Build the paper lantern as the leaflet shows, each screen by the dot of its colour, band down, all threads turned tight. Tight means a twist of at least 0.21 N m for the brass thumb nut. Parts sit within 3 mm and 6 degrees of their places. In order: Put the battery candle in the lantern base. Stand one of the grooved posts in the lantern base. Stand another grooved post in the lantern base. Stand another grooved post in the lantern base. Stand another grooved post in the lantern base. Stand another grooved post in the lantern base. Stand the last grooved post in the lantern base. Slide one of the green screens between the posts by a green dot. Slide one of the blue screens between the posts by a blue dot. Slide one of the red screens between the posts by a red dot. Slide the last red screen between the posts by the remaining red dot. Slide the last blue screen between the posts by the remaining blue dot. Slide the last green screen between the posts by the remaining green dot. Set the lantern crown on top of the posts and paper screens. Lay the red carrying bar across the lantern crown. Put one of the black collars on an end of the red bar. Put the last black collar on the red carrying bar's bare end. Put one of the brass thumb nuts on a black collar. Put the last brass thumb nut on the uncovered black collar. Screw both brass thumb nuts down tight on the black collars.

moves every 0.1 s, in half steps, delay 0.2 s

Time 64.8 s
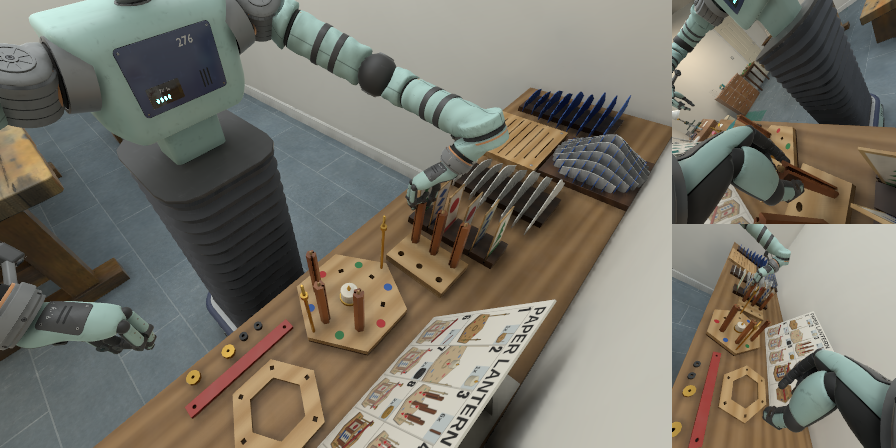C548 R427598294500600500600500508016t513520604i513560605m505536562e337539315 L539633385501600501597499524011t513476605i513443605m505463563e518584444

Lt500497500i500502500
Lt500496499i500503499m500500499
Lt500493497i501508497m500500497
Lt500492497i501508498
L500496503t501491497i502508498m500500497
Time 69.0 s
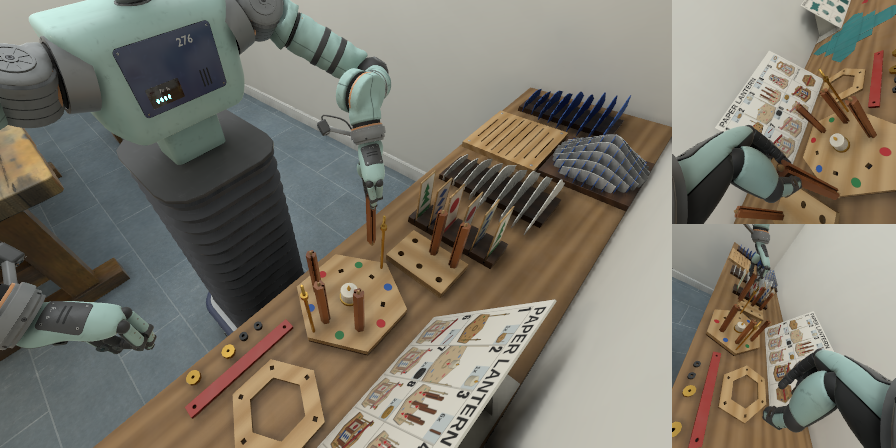C548 R427598294500600500600500508016t513520604i513560605m505536562e337539315 L508616372501600500474501596006t513473604i513446605m505462553e516594465

L469496489500462500500
L470496491499464498500
L470496491499464498500
L470500491498462501500
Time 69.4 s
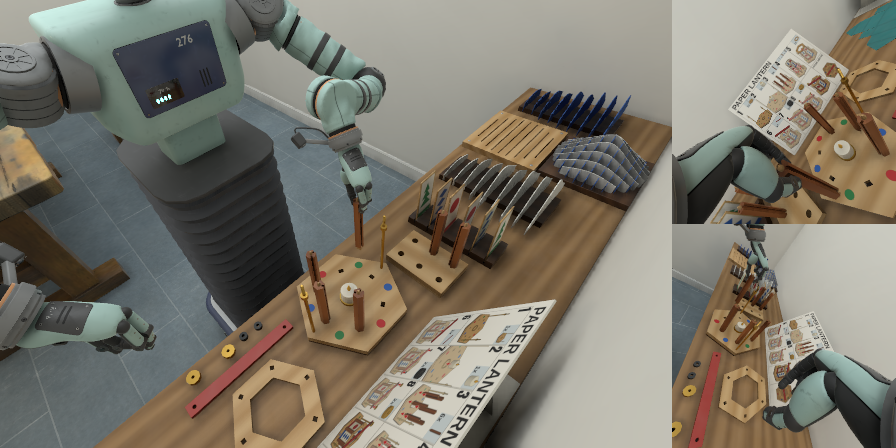C548 R427599294500600500600500508016t513520604i513560605m505536562e337539315 L501615369502600500445501583006t513473604i513446605m505462553e512597454

L473502491498462501500e462526451
L475504491500462500500
L478506494500462500500
L481508495499462498500
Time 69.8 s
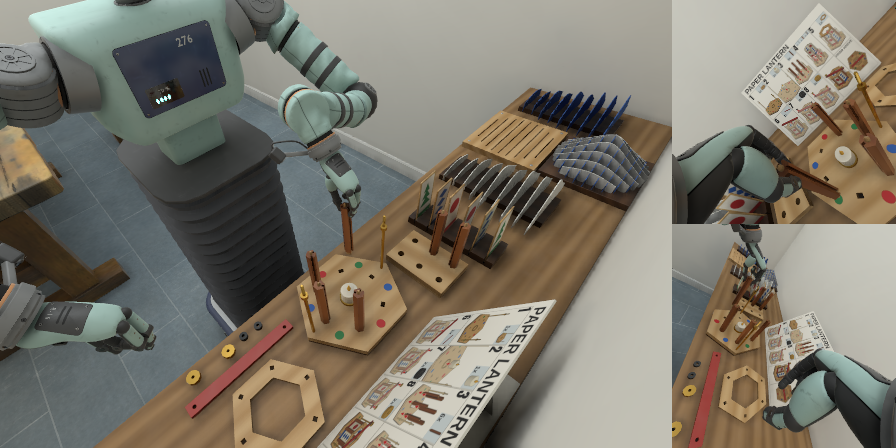C548 R426599294500600500600500508016t513520604i513560605m505536562e337539315 L495616366501600500423501564006t513473604i513446605m505462553e505603444

L485512497499464498500
L489518499500464500500
L492520499497462500500e422540477
L494526502499470498500e436532489
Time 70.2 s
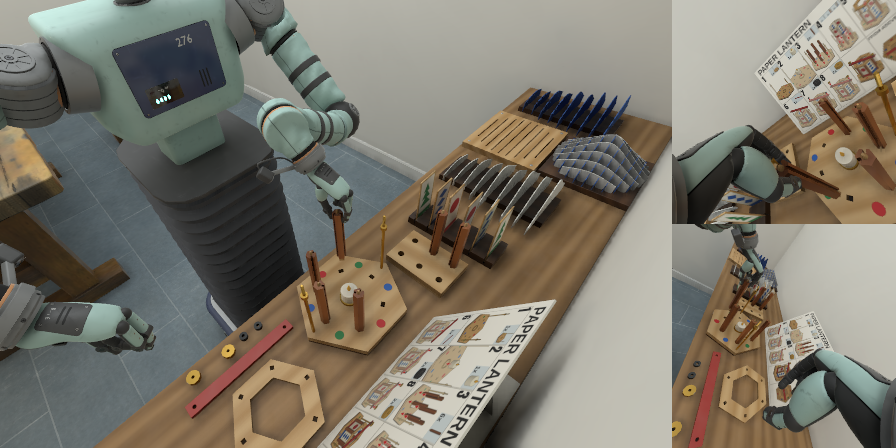C548 R426599294500600500600500508016t513520604i513560605m505536562e337539315 L491620365501600500408501540006t513473604i513446605m505462553e491611437

L498536504500482500500e482512504
L501532504
L501516504499498498500
hold
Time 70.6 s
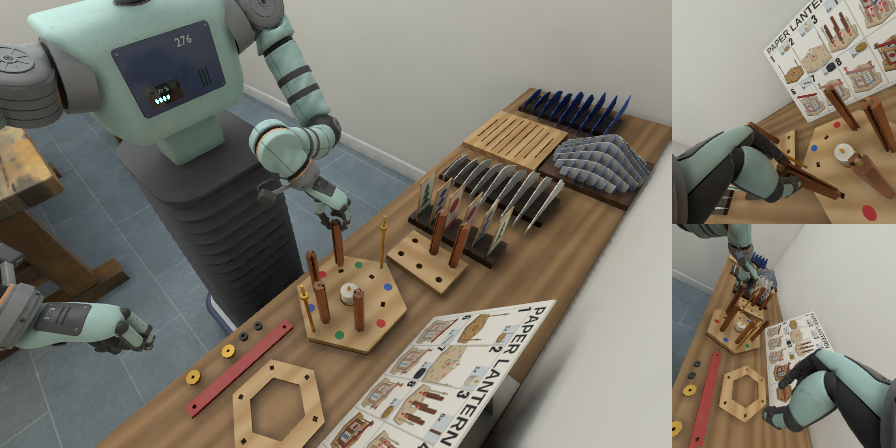C548 R426599294500600500600500508016t513520604i513560605m505536562e337539315 L490627365502600499403502526006t513473604i513446605m505462553e485615437

L500496503500500500500
hold
hold
L500500500
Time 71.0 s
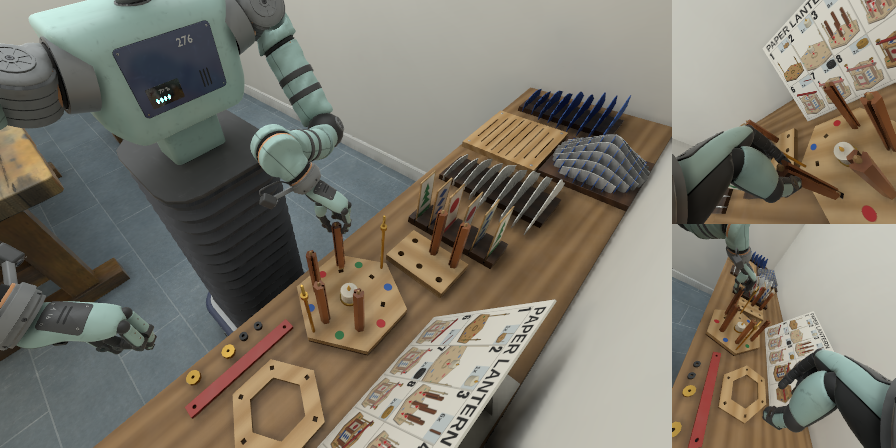C548 R426599294500600500600500508016t513520604i513560605m505536562e337539315 L491627365502600499403502525006t513473604i513446605m505462553e485615437

L500504500498498501500
L498506501
L500506503
L500508503
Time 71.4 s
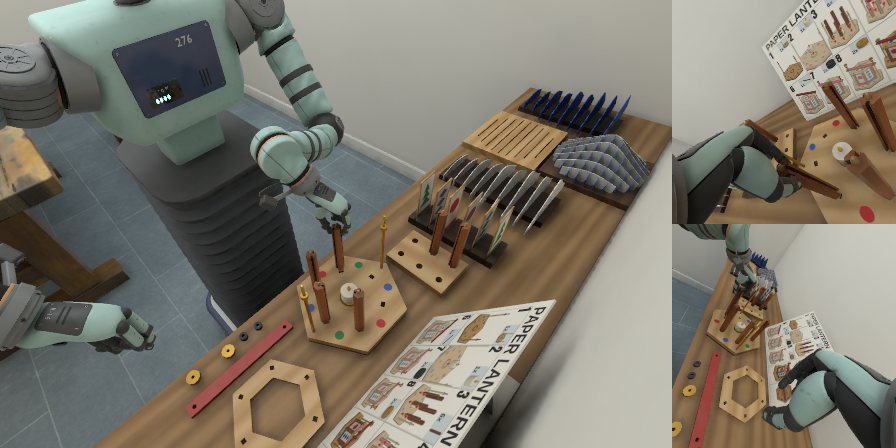C548 R427599294500600500600500508016t513520604i513560605m505536562e337539315 L490629364501600499403502524006t513473604i513446605m505462553e485614437

L500512503
hold
L500500503
hold
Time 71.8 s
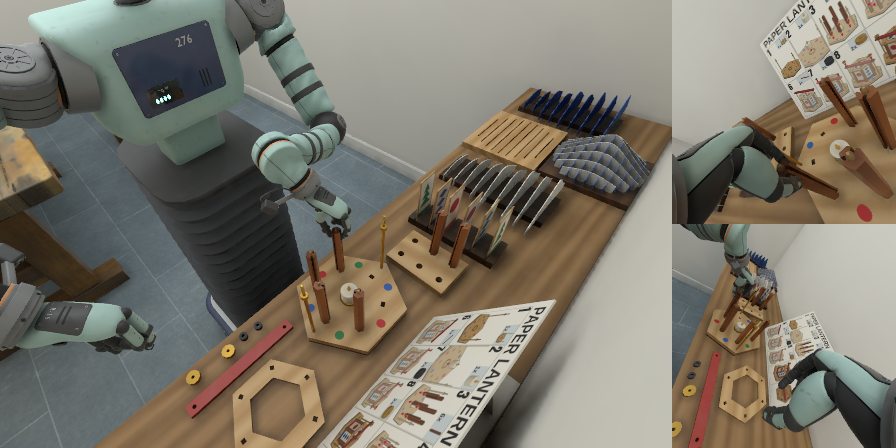C548 R426599294500600500600500508016t513520604i513560605m505536562e337539315 L490631364502600499403502524006t513473604i513446605m505462553e487614438

hold
L501504504
L501512504t501494499i501506499
Lt500498500i500502500
Lt500501500i500499500
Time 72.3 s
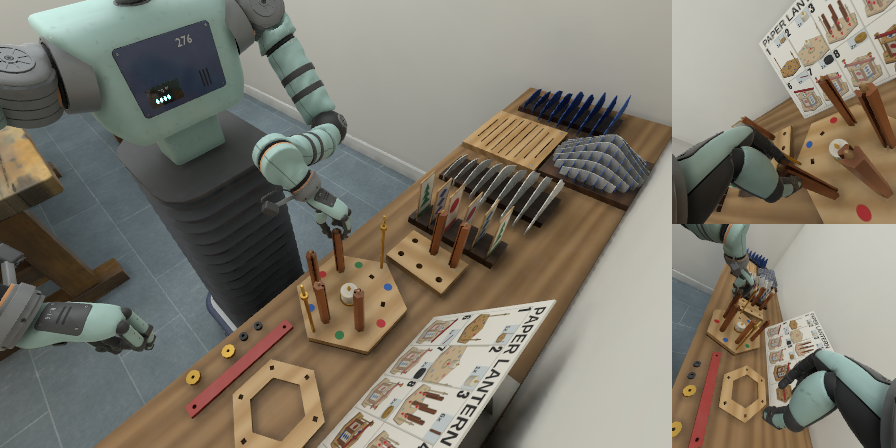C548 R426599294500600500600500508016t513520604i513560605m505536562e337539315 L490633364502600499403502524007t513473604i513446605m505462553e488614439

L500498503t500501500
Lt500502500i500498500
Lt500502500i500498500
Lt500504500i500496500
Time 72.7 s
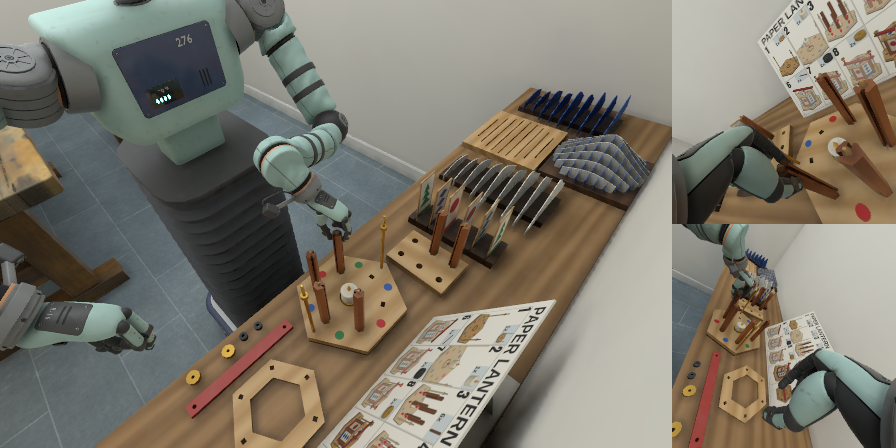C548 R426599294500600500600500508016t513520604i513560605m505536562e337539315 L490633364501600499403502524009t513475605i513444605m505462553e488614439

Lt500505500i500498500m500501503
Lm500500505
Lm500500505
Li500499500m500500503
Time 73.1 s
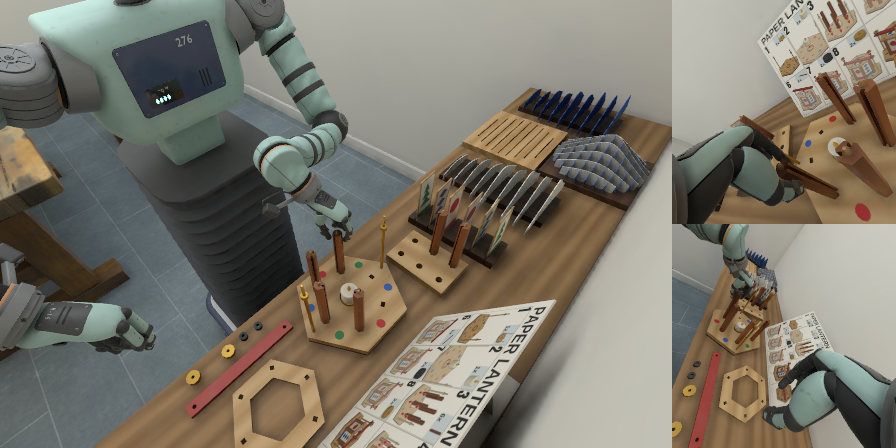C548 R426599294500600500600500508016t513520604i513560605m505536562e337539315 L490633365501600499403502524015t512479605i513442605m505463555e488614439

Lm500500502
Lm500500502
hold
Lm500500502
L500494503
L500474503e491500489
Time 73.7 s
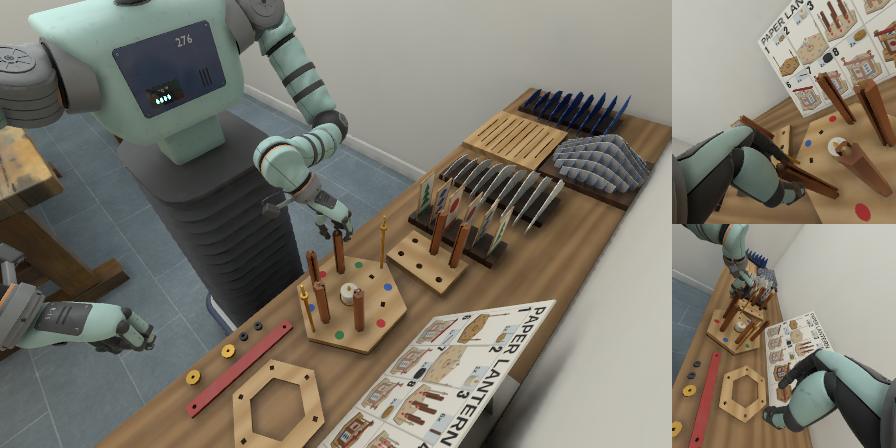C548 R426599294500600500600500508016t513520604i513560605m505536562e337539315 L490633364501600499403502524016t512480605i513440605m505462560e488614439

L500452503m500500501e479504483
L501444502500508500500e483502485
L502448503500516500500t500501500e500494490
L506452505500524500500m500501501e526484498
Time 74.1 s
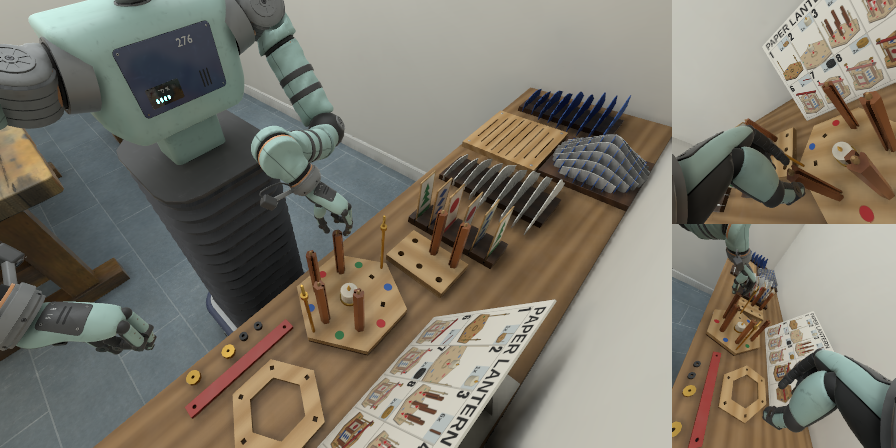C548 R426599294500600500600500508016t513520604i513560605m505536562e337539315 L491625364501600499404501527016t512480605i513440605m505463561e485614437

L512456506500532500500
R501496504 L521464507501536502500i500499500
L526470508501536502500
L529476508500536500500
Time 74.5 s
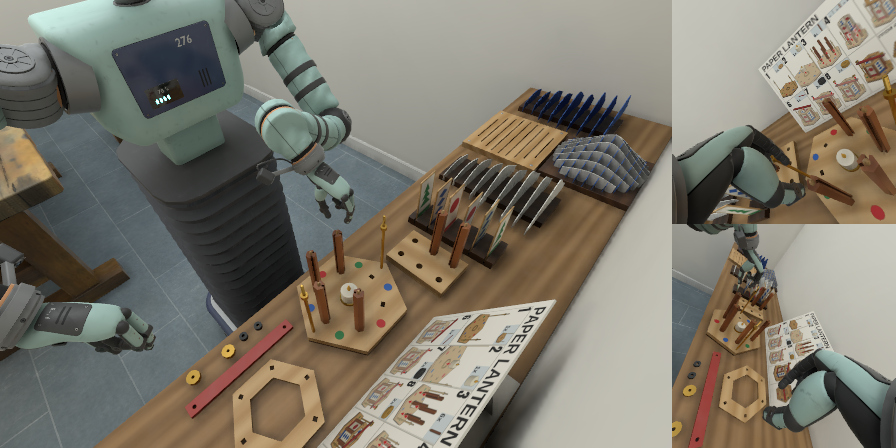C548 R426599294500600500600500508016t513520604i513560605m505536562e337540315 L493617365501600499412501548016t512481605i513440605m506464562e494609438

L532480508500536500500
L539488511500536500500
L544494511500536500500
L548500513501536502500
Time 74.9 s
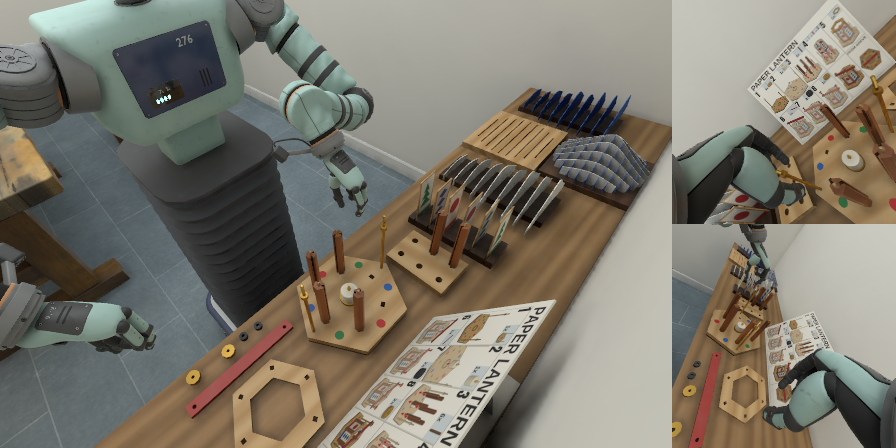C548 R426598294500600500600500508016t513520604i513560605m505536562e337539315 L500613366501600499428501570017t512481605i513439605m506464562e507601446

L551504514500536503500
L554506514498536501500
L555508513499536498500
L555508513499536498500
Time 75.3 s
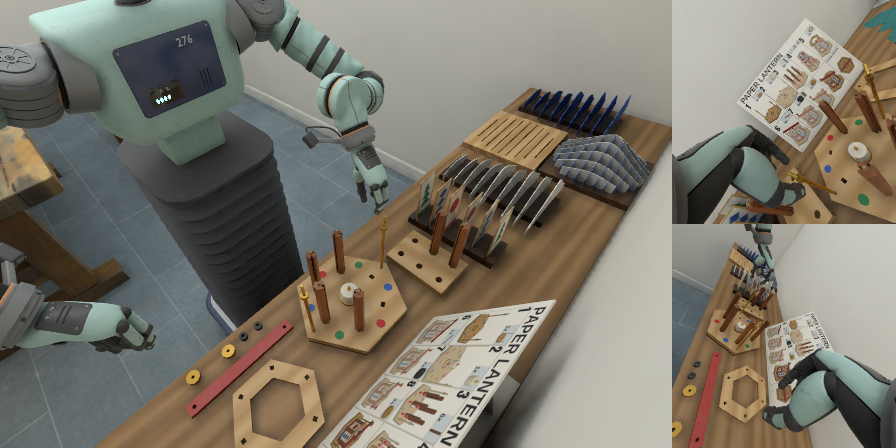C548 R426598294500600500600500508016t513520604i513560605m505536562e337539315 L511614368500600500450500587017t512481605i513439605m506464562e513597457

L554510514500536500500
L554510514500536500500
L554508514500536500500
L555508513500536500500
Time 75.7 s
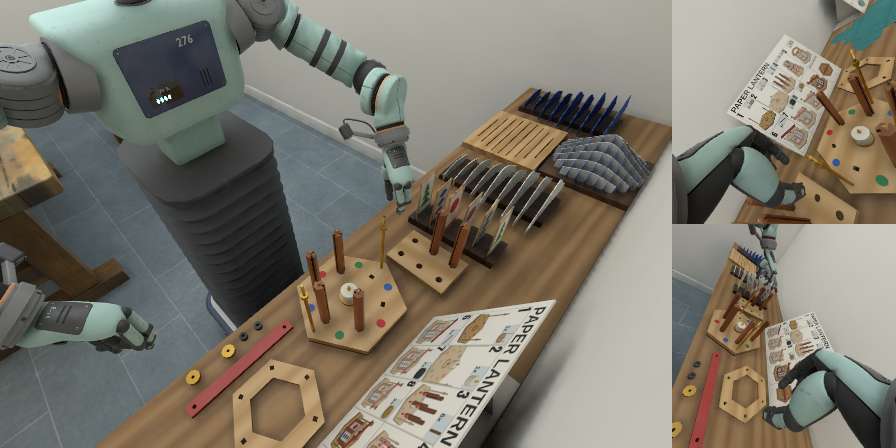C548 R426598294500600500600500508016t513520604i513560605m505536562e337539315 L524617371500600500475500597017t512481605i513439605m506464562e516594464

L554508511500536500500
L553508512500536500500
L554510514500536500500
L554510514499536498500
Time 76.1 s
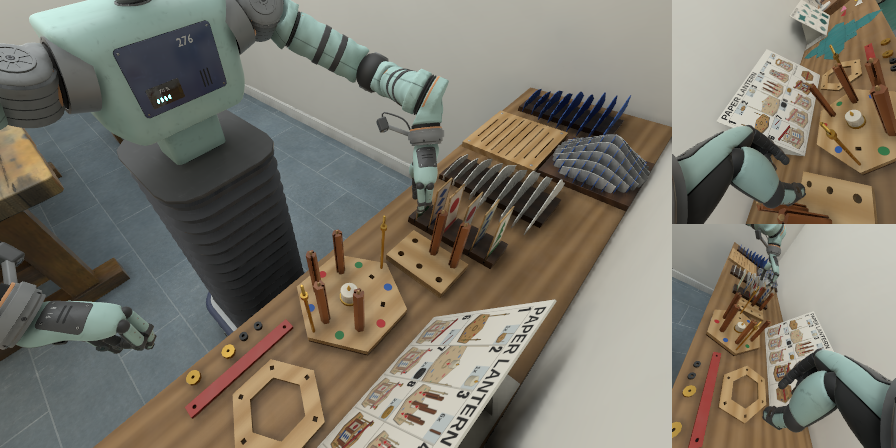C548 R427598294500600500600500508016t513520604i513560605m505536562e337539315 L536619373499600500502500600017t512481605i513439605m506464562e518591464

L550510512499534498500
L537518509500526500500
L523528507502516499500
L511518504500508497500
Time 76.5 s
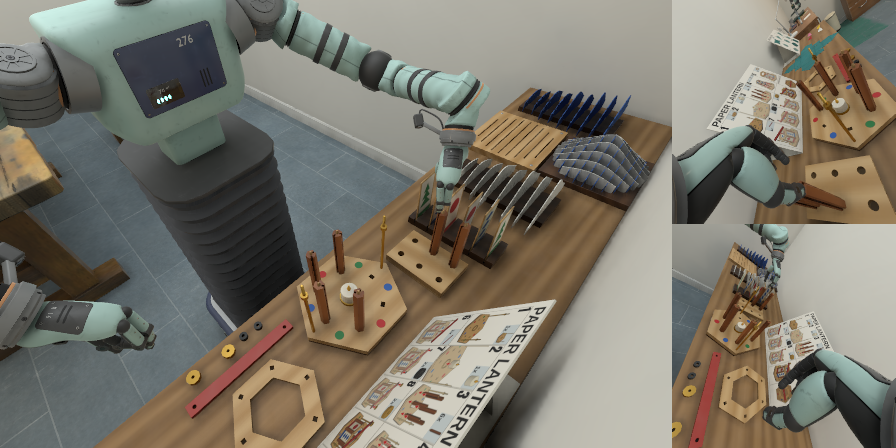C548 R427598294500600500600500508016t513520604i513560605m505536562e337539315 L546623375498600500526501597017t512481605i513439605m506464562e519588459

L502504503
hold
hold
L498512501500498500500
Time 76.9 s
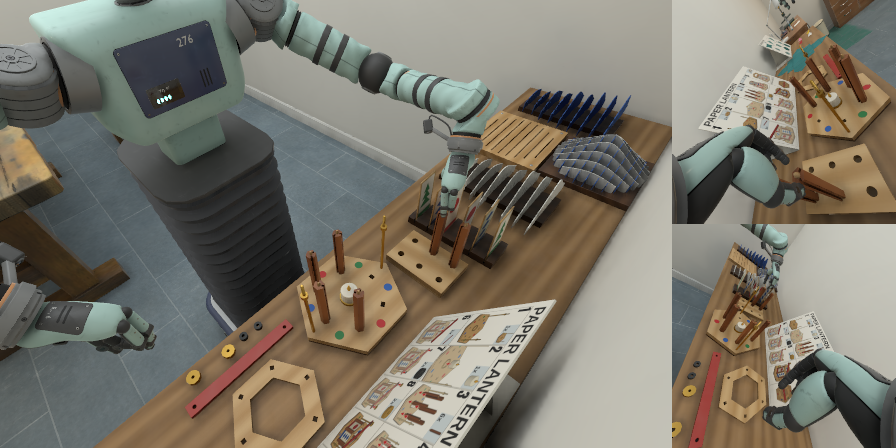C548 R427598294500600500600500508016t513520604i513560605m505536562e336539315 L548626375499600500530500596017t512481605i513439605m506464562e518589457

L500528500500496497500
L498534501
L498528501500500500500
L500516503
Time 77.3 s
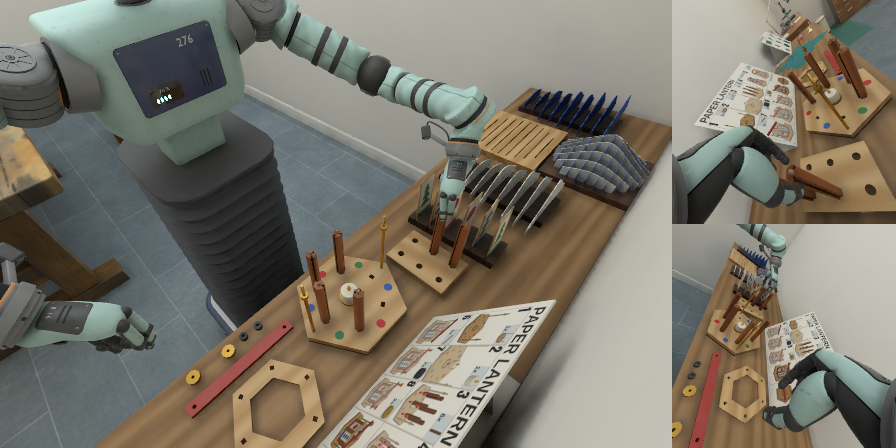C548 R427598294500600500600500508016t513520604i513560605m505536562e337539315 L548631375500600500528500596017t512481605i513439605m506464562e517591457

hold
hold
Lt500496500i500503500
Lt500494500i500505500
L498496501i500506500
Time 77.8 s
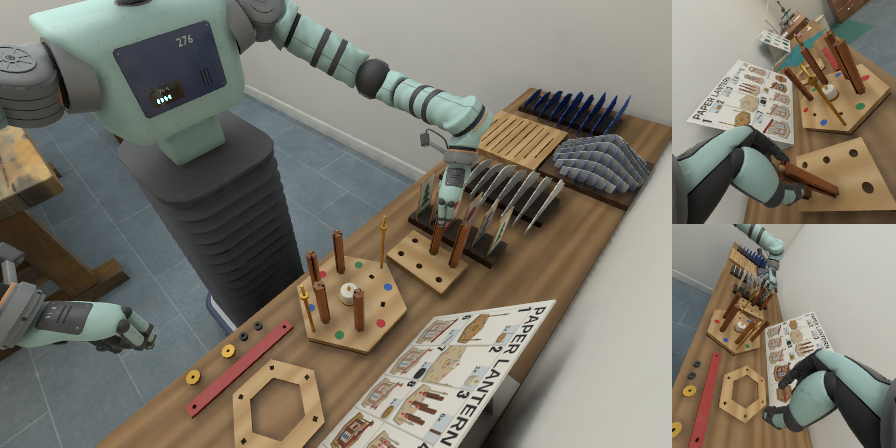C548 R427598294500600500600500508016t513520604i513560605m505536562e337539315 L548633375500600501528500596016t512480605i513440605m506464562e516592457

Lt500495500i500506500
Lt500495500i500506500
Lt500495500i500506500
Lt501497499i501504499
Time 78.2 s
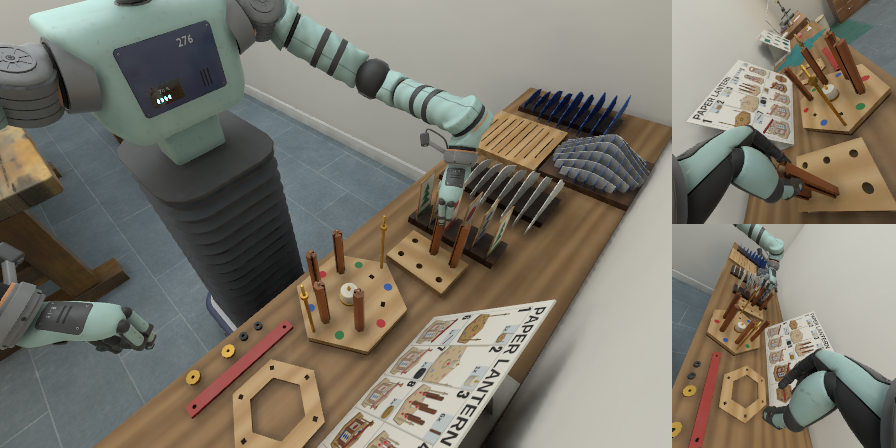C548 R427598294500600500600500508016t513520604i513560605m505536562e337539315 L548633375500600501528500596008t512475605i513446606m506464562e516592457

Lt501493497i501508497m500500498
Lt501492497m500500497
L498490501t501489497i502509497
L498480501m500500497
L500470503i501509498
